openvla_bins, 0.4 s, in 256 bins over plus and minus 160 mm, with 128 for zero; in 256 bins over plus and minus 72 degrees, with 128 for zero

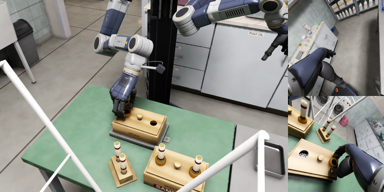R -65 51 816, 0 75 66, -56 55 -62, 40, tips 15 19 124, 24 74 125, 6 75 125, -10 40 64, -21 40 58. L 499 -153 821, -2 77 63, -94 20 -28, 96, tips 15 12 123, 21 -106 124, 4 -106 125, -13 -107 122, -28 -104 102. Base. Camera 682, 1 -75 -66

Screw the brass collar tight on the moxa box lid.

129 128 128 129 69 77 107 128 128 128 128 128 128 129 128 128 128 128 130 128 128 128 128 128 128 128 128 128 255 128 128 128 128 128 128 128 128 128 128 128 128 128 128 128 128 128 128
